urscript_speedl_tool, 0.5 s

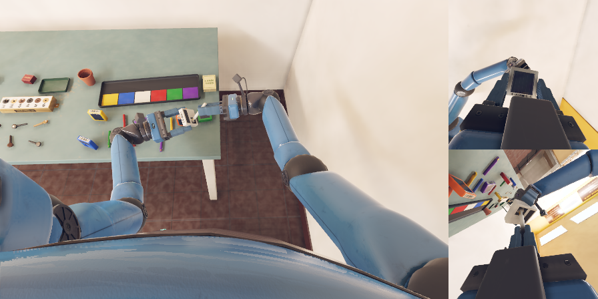R -76 652 481, -99 14 -5, -2 -47 -88, 9. L -136 685 467, 95 -5 31, -31 -27 91, 59. Camera 867, 0 89 45, 100 0 0

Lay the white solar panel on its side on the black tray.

speedl(in_tool([0.005, -0.001, 0.006, -0.01, 0.00, 0.00]), a=5) # right
rq_move(255) # right
speedl(in_tool([-0.004, 0.003, 0.006, 0.00, 0.00, 0.00]), a=5) # left
rq_move(124) # left
